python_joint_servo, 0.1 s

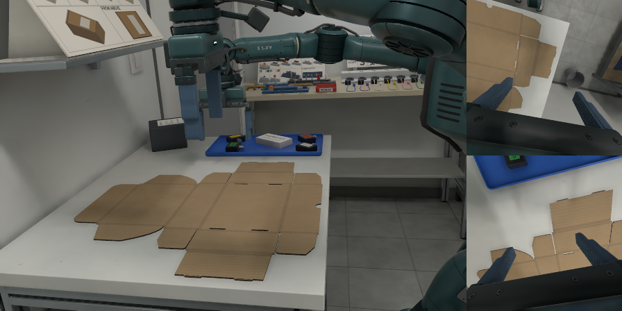R joints 100 17 -98 53 -77 90 -56, 605 -129 95, 1 7 -100, -100 -3 -1, 109. L joints 128 43 -113 73 -65 102 -152, 511 311 244, 0 0 -100, -2 100 0, 110. Torso joints 383. Base. Camera 321 901 387, 24 -92 -31, -97 -23 -8
right.servo_j([1.747, 0.296, -1.704, 0.923, -1.336, 1.563, -0.978])
right.gripper.move(0.109)
left.servo_j([2.239, 0.751, -1.970, 1.270, -1.139, 1.785, -2.656])
left.gripper.move(0.110)
torso.move(0.383)
base.move(0.000, 0.000, 0.000)

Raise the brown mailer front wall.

right.servo_j([1.707, 0.326, -1.717, 0.963, -1.356, 1.517, -0.966])
right.gripper.move(0.072)
left.servo_j([2.182, 0.731, -1.997, 1.248, -1.141, 1.721, -2.426])
left.gripper.move(0.071)
